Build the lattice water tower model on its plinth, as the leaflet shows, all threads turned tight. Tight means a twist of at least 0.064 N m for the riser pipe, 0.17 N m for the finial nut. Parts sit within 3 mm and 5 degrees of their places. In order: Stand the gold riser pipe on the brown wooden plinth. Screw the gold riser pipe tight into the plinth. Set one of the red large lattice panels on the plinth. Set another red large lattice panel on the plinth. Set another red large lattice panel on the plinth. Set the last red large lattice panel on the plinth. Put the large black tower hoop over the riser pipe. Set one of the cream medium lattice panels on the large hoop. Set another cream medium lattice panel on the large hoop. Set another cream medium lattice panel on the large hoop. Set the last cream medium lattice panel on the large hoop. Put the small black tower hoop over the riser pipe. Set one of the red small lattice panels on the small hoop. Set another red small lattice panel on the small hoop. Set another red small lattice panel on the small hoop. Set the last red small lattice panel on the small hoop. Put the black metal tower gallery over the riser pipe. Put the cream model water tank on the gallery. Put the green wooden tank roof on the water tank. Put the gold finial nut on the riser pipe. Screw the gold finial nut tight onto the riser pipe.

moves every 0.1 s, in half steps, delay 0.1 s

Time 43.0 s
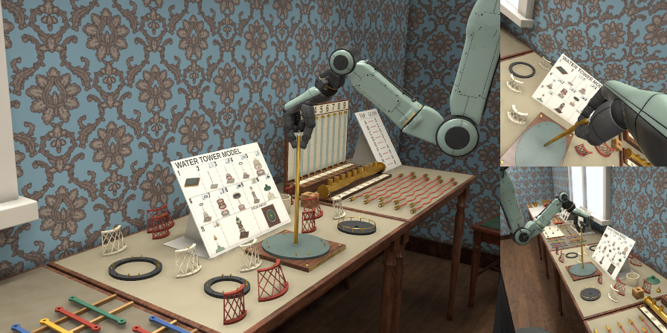C512 R536562620500600500420500560000t519541649i523567651m508552587r487549578e632550580

Rt499496499i501503499
Rt493499500i506501500
Rt488503500i510497500
Rt487507500i511493500
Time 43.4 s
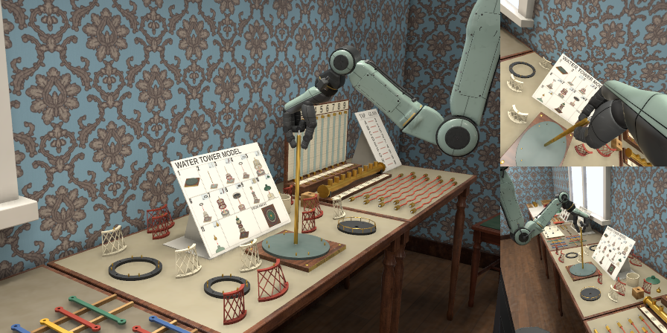C512 R536562619500600500420500560005t519537648i524571650m508552587r487549578e632550580

Rt493508499i507492499
R500500500t501509500i501492499
Rt507510499i495490497
Rt510510499i494489497
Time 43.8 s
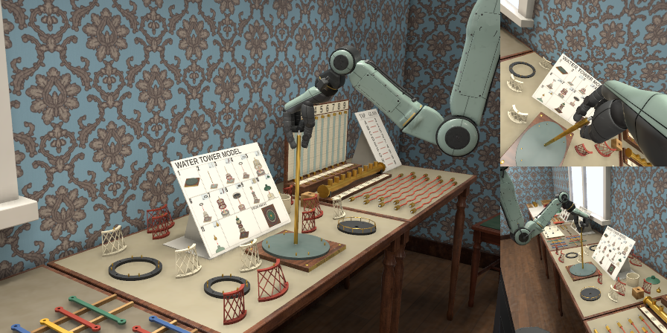C512 R536562619500600500420500560000t508545648i534563650m508552587r487549578e632550580

Rt510505500i496494498
Rt510504499
Rt510505499i496494497
Rt511506498i496494497
